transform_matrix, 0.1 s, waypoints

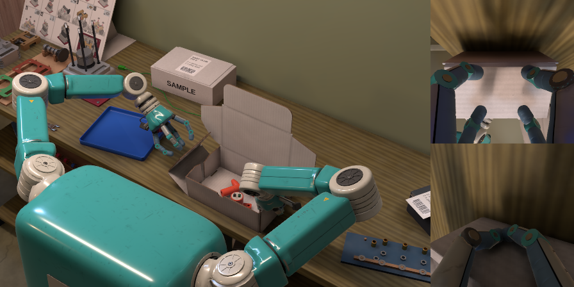R 489 -138 36, 55 -6 -83, -54 73 -41, 11, tips 0 -5 121, 5 0 122, 0 19 119, -20 0 119. L 489 196 96, -3 -76 -65, 73 43 -53, 60, tips 0 37 123, 37 0 123, 0 -37 123, -36 0 123. Base. Camera -624 -695 1296, 63 43 -64, 56 -83 -1
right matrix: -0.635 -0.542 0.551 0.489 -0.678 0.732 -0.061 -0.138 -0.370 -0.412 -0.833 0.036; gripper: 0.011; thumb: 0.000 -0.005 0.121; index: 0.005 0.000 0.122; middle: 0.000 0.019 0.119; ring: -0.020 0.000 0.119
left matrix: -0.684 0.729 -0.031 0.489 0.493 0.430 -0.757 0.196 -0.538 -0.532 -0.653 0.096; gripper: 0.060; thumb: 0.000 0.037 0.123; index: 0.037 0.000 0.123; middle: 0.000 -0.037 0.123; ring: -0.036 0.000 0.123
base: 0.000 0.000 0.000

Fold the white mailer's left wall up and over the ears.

right matrix: -0.636 -0.525 0.566 0.490 -0.676 0.733 -0.079 -0.137 -0.373 -0.433 -0.821 0.028; gripper: 0.000; thumb: 0.000 0.021 0.098; index: -0.031 0.000 0.082; middle: 0.000 -0.009 0.099; ring: 0.008 0.000 0.101
left matrix: -0.688 0.725 -0.037 0.490 0.472 0.408 -0.782 0.194 -0.552 -0.555 -0.623 0.086; thumb: 0.000 0.036 0.124; middle: 0.000 -0.037 0.124; ring: -0.038 0.000 0.123
